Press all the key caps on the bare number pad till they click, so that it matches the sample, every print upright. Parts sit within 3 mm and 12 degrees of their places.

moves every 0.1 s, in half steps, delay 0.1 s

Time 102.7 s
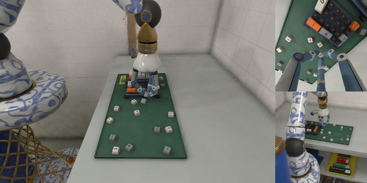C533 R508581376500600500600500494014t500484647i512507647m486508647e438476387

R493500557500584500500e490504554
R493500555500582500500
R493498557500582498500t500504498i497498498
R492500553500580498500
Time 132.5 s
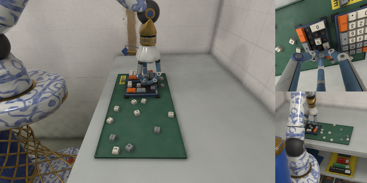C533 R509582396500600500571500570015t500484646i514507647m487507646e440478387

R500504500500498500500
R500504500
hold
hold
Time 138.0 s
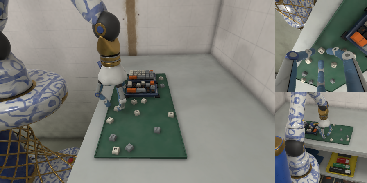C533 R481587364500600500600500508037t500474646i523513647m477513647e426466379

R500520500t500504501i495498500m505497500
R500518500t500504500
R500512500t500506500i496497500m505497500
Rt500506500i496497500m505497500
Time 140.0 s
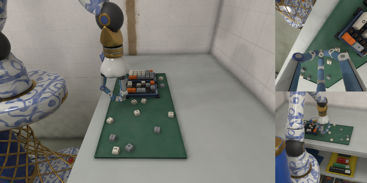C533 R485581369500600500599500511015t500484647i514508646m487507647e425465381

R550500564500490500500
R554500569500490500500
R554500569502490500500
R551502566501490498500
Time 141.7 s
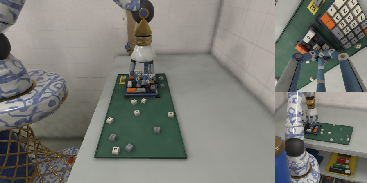C533 R505582396500600500597500525015t500484647i514508646m487507647e437475391

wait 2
Rt500502499i498499499m502499499
R500498500t500501500i499500500m501500500
R500496500t500499500i501501500m499500500
R500494500t500498500i502501500m499501500
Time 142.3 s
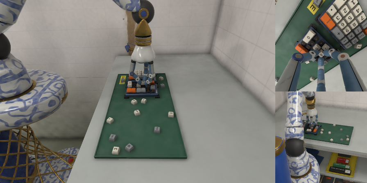C533 R505582396500600500597500525016t500484647i514508647m487508647e437475391

Rt500497500i502501500m498501500
Rt500497500i502501500
Rt500498500m497502500
hold
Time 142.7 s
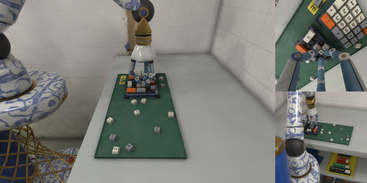C533 R505582396500600500597500525021t500481647i516509647m485509647e437475391

hold
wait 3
R499500502t500506500i495498500m505497500
R497500503
Rt500506500i495497500m506497500
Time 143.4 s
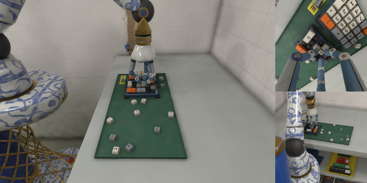C533 R505582397500600500597500525016t500485647i514508647m486508647e436475391

R500502500t500506500i495497500m506497500
R500502500t500505500i495497500m506497500
Rt500506499i495497499m506496499
R500502500t500506500i495497500m506496499
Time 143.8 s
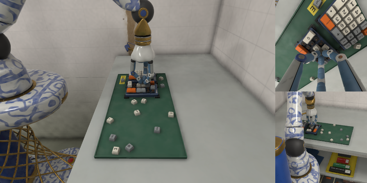C533 R505582397500600500597500525003t500491647i509505647m492505647e436475391

R500506500t500505500i495497500
R500506498500508500500t500502499i497498499m504498498
R498504499500516500500t500505497i494496496m507495496
R498504500500518500500t500506497i493496496
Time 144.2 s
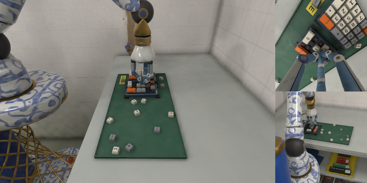C533 R505583397500600500598499519000t500493647i507504647m494504647e437475392

R498504500498518500500
R498506500499512502500i494497497m507496497
R500510498
R500514498
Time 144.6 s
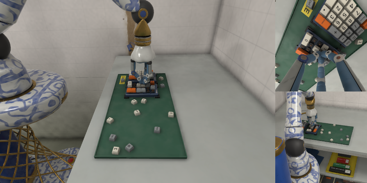C533 R505583397500600500599500511000t500493647i507504647m494504647e437476393

R498518500500500500500
Rt500505497
Rt500507496i492496496m508495495
R498516500t500511494i487493492m513492492
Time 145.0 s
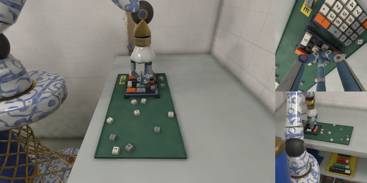C533 R505583397501600500599499511000t500493647i507503647m495503647e437476393

Rt500514493i484492490m516490490
R498514500t500513493i485492491m516491490
R498506500t500505496i492496494m508495494
R498498499t500491499i506504499m493504499
R499492494t500483500i515509500m483509500
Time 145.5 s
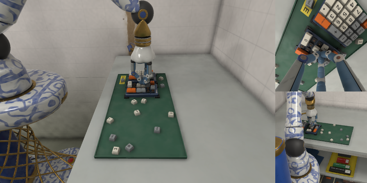C533 R505583397500600500599500511000t500493647i507503646m495503646e437476392

R502490483t500484500i516510501m483510501
R507494459t500488500
R511498436e507504480
R515498410m498501500
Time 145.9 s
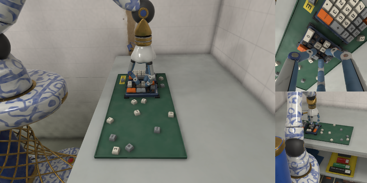C533 R506582390500600500599500511034t500475646i522512647m478513647e437476389

R519498391500502500500
R521500380
R520500378
R521500382
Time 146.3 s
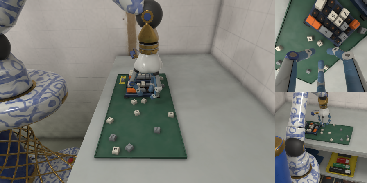C533 R510582366500600500599500510037t500474646i523513647m477513647e442479378

R520500386
R516504404
R511508427
R508516455
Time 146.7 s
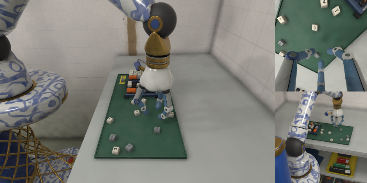C533 R514582343500600500599500510037t500474646i523513647m477513647e446484367

R505524478
R502522491
R500516498500502500500
R498508500
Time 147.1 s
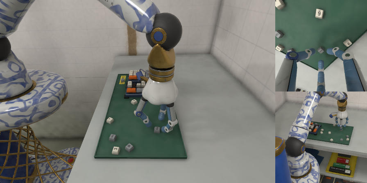C533 R515587338500600500600500510037t500474646i523513647m477513647e448487365

hold
hold
R500510500t500502501i497498500m503498500
R500518500t500504501i495497500m505497500
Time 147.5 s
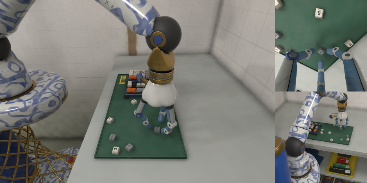C533 R515587338500600500600500509037t500474646i523513647m477513647e448487365

R500518500t500504500
R500512500t500506500i495497500m505497500
Rt500506500i495497500m505497500
Rt500505500i495497500m505497500
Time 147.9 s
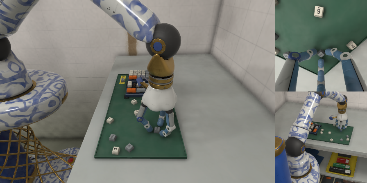C533 R515591338500600500600500509025t500479647i518510647m483510647e449489365

Rt500506500i495497500m505497500
Rt500506500i495497500m505497500
Rt500501499i498499499m502499499
Rt500503498i495497497m506497497
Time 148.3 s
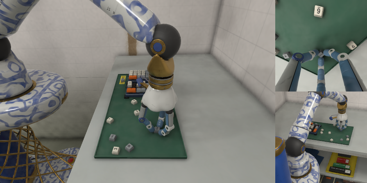C533 R515591338500600500600500509016t500484648i514508648m486508648e449489365

hold
R500496500m505497497
R500492500i496498498
R500482500
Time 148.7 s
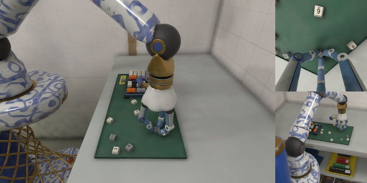C533 R515590338500600500600500509015t500484647i513507647m487507647e449488365

R500474500
R498470500
R499470504
R500474516500498500500
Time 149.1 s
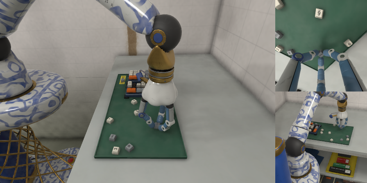C533 R515585338500600500600500509015t500484647i513507647m487507647e447486366

R497482530
R495490547500496500500
R496496561500496500500
R495498575500494502500
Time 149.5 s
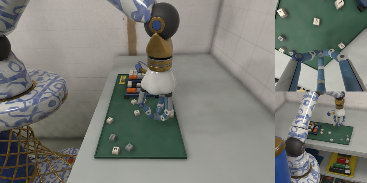C533 R514581346500600500599500512015t500484647i513507647m487507647e444482370

R493498582500494502500
R493500584500494500500
R494500586500494500500
R491500584500494500500
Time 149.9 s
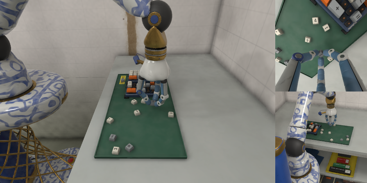C533 R513581364500600500599500516015t500484647i513507647m487507647e442479379

R493500582500494500500e492492543
R493500582502494501500
R493500584502492501500
R495500581500494500500
